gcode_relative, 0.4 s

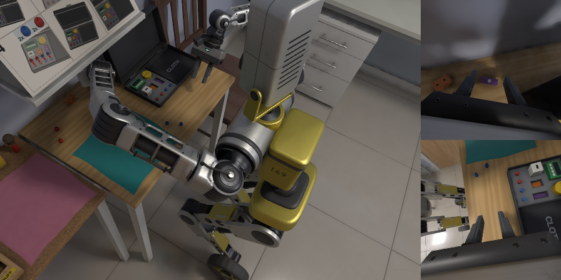R 330 -166 81, 1 53 -85, 100 -1 0, 32. L 660 25 43, 57 -30 -76, -47 -88 0, 58. Base. Camera -42 586 939, 20 -52 -83, -87 -48 9

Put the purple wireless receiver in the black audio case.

T2 G91 G1 X-0.2 Y1.1 Z-16.0
